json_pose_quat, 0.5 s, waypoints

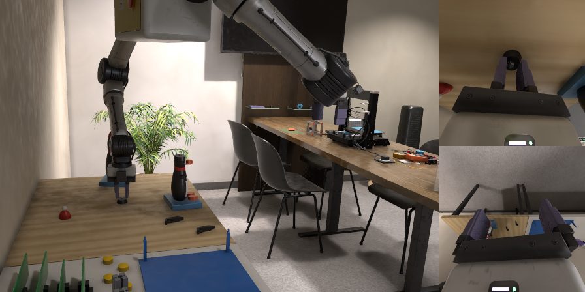R 536 -104 1136, 0 0 -100, 0 -100 0, 94. L -43 268 831, 0 -1 -100, 96 -28 0, 21. Base. Camera -377 -1110 1323, 45 87 -22, 89 -45 4
{"right": {"position": [0.536, -0.104, 1.136], "rotation": [0.000, 1.000, 0.000, 0.000], "gripper": 0.094}, "left": {"position": [-0.043, 0.268, 0.831], "rotation": [0.001, 0.799, 0.601, -0.003], "gripper": 0.021}, "base": [0.000, 0.000, 0.000]}

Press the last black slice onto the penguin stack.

{"left": {"position": [-0.044, 0.268, 0.824], "gripper": 0.000}}
